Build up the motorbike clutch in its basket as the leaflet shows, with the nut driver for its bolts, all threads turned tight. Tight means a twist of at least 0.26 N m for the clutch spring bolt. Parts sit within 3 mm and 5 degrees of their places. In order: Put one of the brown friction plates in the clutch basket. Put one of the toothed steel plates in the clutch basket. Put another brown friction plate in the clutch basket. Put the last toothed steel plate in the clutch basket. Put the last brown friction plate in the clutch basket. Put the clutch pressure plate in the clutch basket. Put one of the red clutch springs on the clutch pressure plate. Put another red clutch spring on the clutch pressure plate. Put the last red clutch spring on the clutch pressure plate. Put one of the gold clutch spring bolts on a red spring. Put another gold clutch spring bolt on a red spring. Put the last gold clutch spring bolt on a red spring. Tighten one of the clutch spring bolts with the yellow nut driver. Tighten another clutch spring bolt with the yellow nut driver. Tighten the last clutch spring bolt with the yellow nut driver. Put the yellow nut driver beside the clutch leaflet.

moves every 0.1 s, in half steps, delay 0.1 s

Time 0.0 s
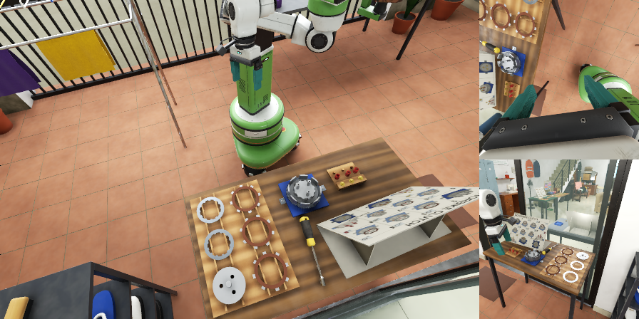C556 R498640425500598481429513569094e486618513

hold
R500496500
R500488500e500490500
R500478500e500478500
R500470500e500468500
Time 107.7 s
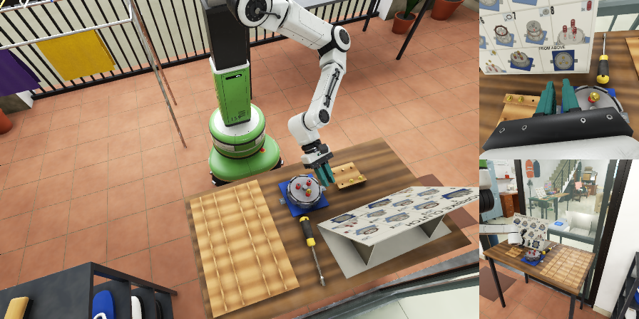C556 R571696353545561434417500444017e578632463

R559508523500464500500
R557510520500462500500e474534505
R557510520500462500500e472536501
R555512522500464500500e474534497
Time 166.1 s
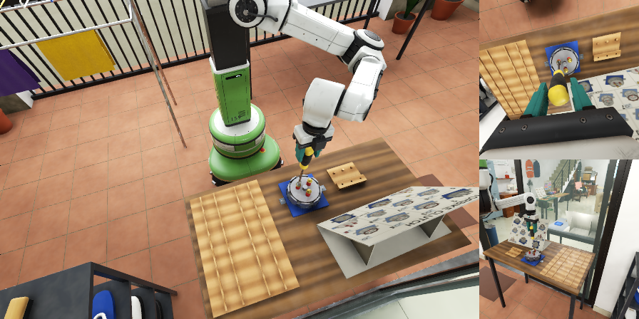C556 R542656356500600500593500537044e588612423

R500498500500390500500e498504500
R500500500500390500500e500498500
R500498500500390500500e500500500
R500498502500390500500e500500500
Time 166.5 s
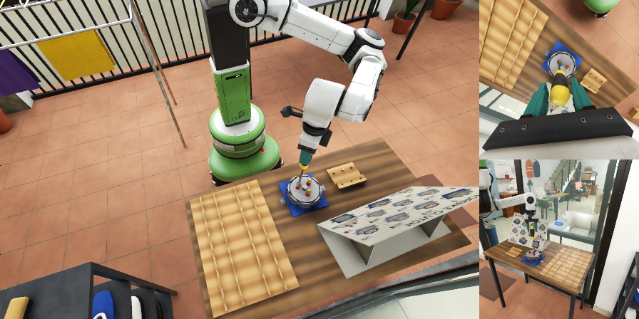C556 R543656356500600500538500593044e588612423

R498500502500390500500e502498502
R500500500500388500500
R500500500500394500500e492522502
R500500500500432500500
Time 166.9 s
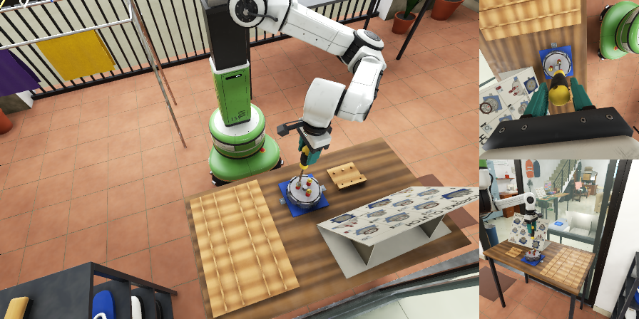C556 R542656356500600500451500587044e587614423

R500498500500474500500
hold
hold
R500500500498500500460
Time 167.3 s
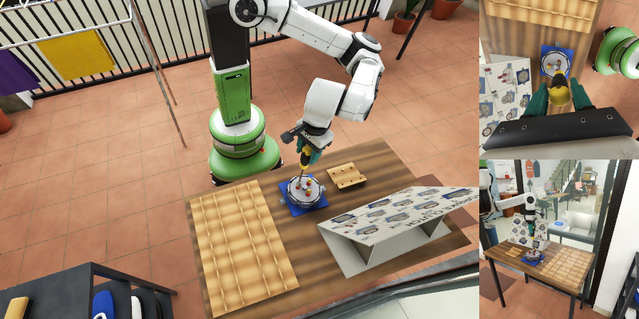C556 R543656356500600500441499581044e587615423

R500500500498500500460
R500500500500500500460
hold
hold
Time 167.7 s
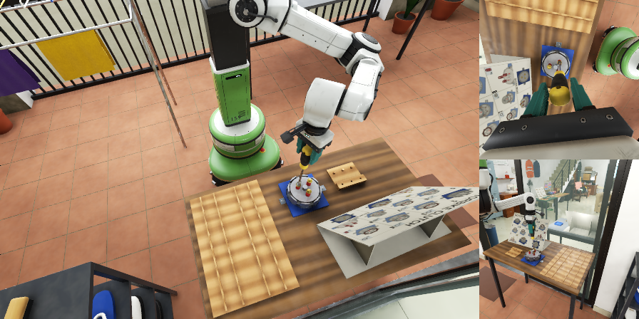C556 R543656356500600500441500581037e587615423

R500498502500500500463
hold
hold
R498498500500508500500e504486496
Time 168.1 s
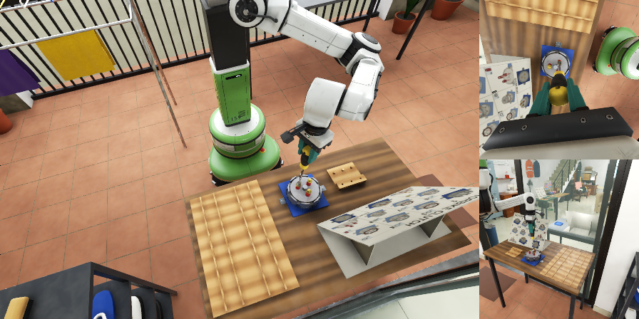C556 R543656356500600500441500581031e587615424

R498498500500546500500e516454495
R500498500500588500500
R500498500500610500500e512458497
R500498500500614498500
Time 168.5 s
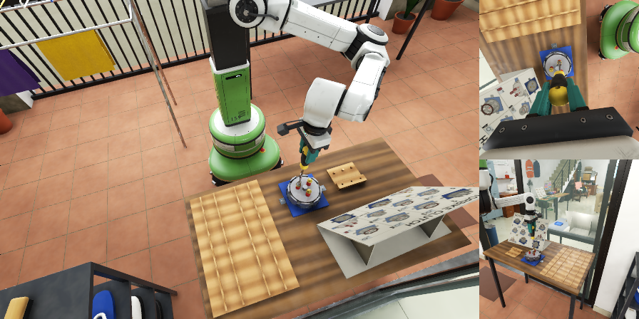C556 R542656356499600500490500600031e590607423

R500498500500614498500e508466494
R500498500500612498500
R500498500500612498500e506472496
R500498500500614498500
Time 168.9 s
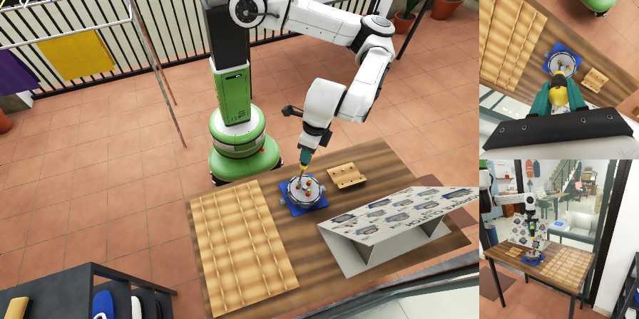C556 R542656356499600500567500575031e591601422

R500498500498614498500e506472498
R500498500498614498500
R500498500498614500500
R500498500498614500500e504476500
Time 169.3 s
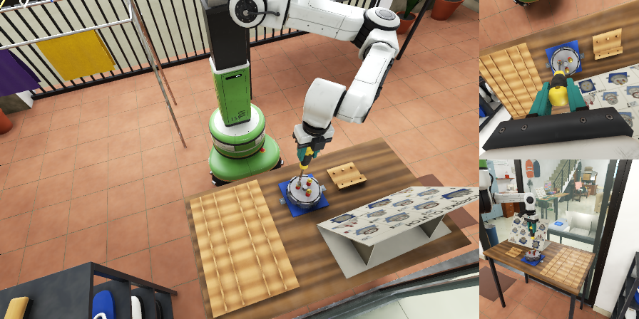C556 R542656356499600501600501501031e592596422

R500498500498614500500
R500500500498614500500e500496500
R500500500498614500500
R500500500498608500500
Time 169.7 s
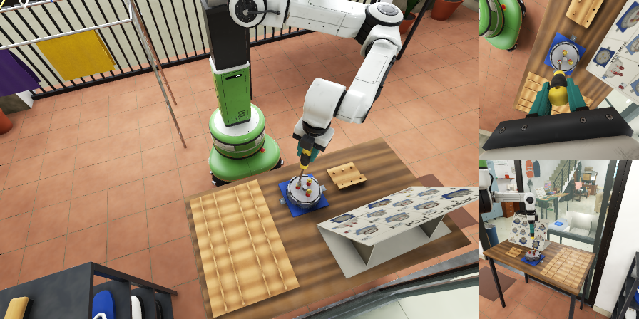C556 R542656356500600501568501427031e592594421

R500500500498584500500e500500502
R500498498498558500500
R500498498498544500500
R500498500498540500500
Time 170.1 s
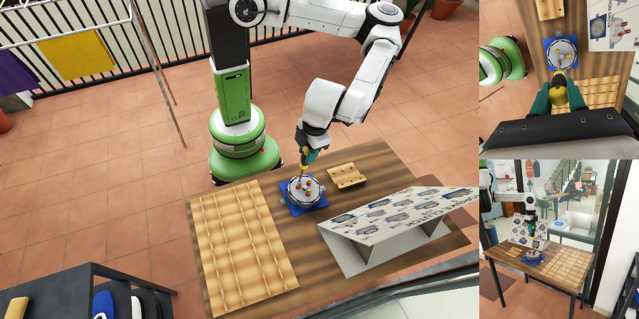C556 R543656356500600501526501403031e592593421

R498498500498530500500
R500498500498520500500
R500498500498516500500
R500498500498516500500
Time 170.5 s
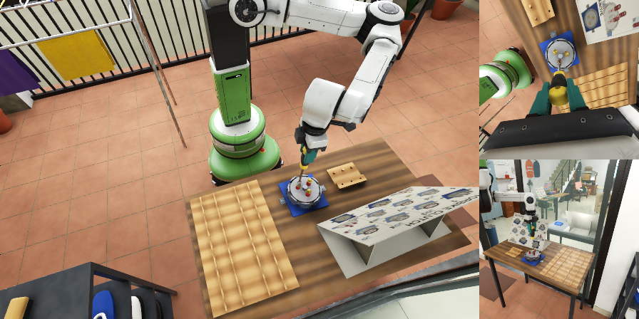C556 R543656356500600500509500400031e592593421

R500498500498516500500
R500498498500516500500
R500498498500516500500
R498498500498514500500
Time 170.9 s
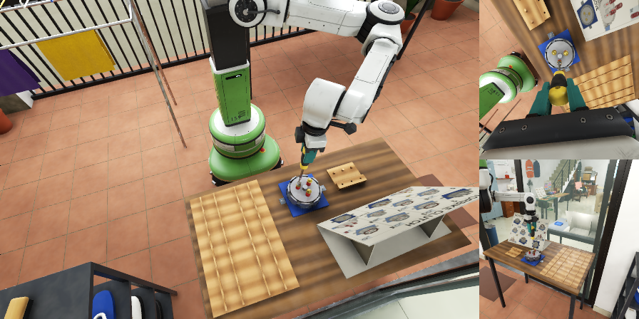C556 R543656356500600501500501400031e592593421

R500498500498514500500
R500498500498516500500e500514506
R500498500498516500500
R500498500498516502500
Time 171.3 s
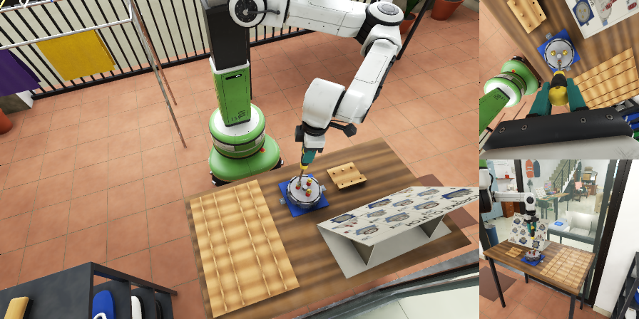C556 R542656356501600500490501401031e592594421

R500498500498516502500
R498498500498516500500
R500500500500496500500
hold
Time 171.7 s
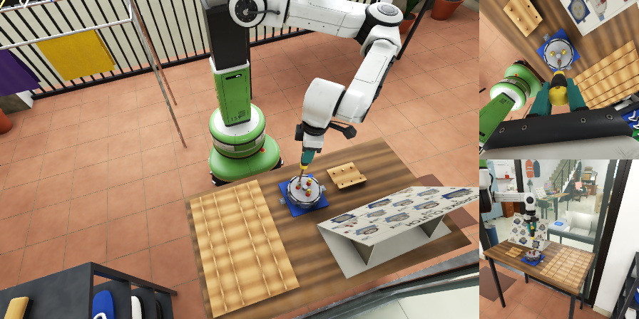C556 R542656356501600500483500401031e592594421

hold
hold
hold
R500492500
R500484500
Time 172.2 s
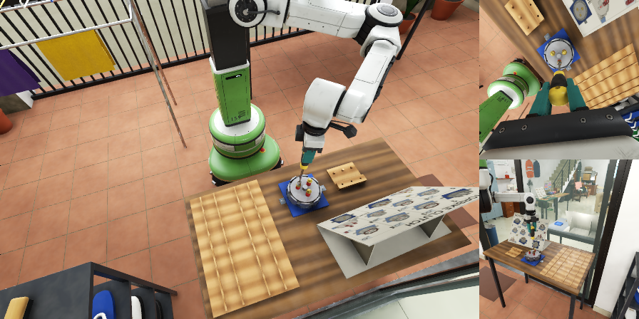C556 R543656356500600500487500401031e592594422

R500478500
R500476500500494500500e498504498
R502482502500458500500e498512502
R506492504500418500500e500514508
